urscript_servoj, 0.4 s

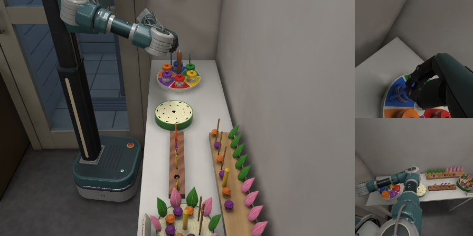R joints 73 6 -101 117 25 -91 97, 392 175 134, 10 5 -99, 95 30 11, 0, tips 14 41 124, 23 55 125, 5 51 126, -10 43 56, -22 42 51. Torso joints 747. Base. Camera 560 -1229 841, -7 76 -64, 99 10 2
servoj([1.2665, 0.0999, -1.7638, 2.0364, 0.4440, -1.5880, 1.6948])
rq_move(255)
set_thumb([0.014, 0.041, 0.124])
set_index([0.023, 0.055, 0.125])
set_middle([0.005, 0.051, 0.126])
set_ring([-0.010, 0.043, 0.056])
set_little([-0.022, 0.042, 0.051])
set_torso([0.747])
set_base([0.000, 0.000, 0.0000])

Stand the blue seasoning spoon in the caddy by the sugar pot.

servoj([1.2653, 0.1075, -1.7651, 2.0401, 0.4416, -1.5851, 1.6935])
rq_move(254)
set_thumb([0.015, 0.054, 0.119])
set_index([0.022, 0.048, 0.122])
set_middle([0.005, 0.046, 0.123])
set_ring([-0.011, 0.042, 0.056])
set_base([0.000, 0.000, 0.0001])
